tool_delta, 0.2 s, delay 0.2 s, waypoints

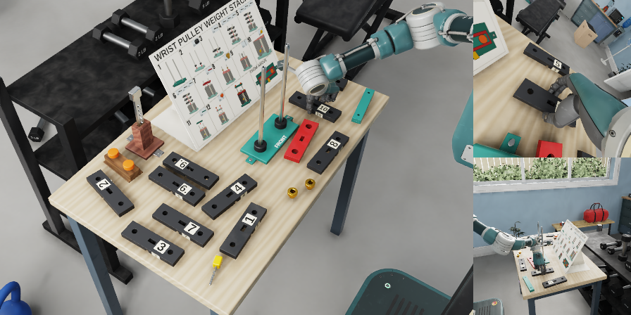R 239 1094 1192, -5 100 5, 59 -1 81, 40, tips 14 18 124, 24 73 125, 6 73 125, -10 40 61, -21 39 55. Base. Camera 1108, 0 75 67, 100 0 0

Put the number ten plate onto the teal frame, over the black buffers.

R500502487499500500486t503533491i499483496m500484495r500501497l500500498 B500500500
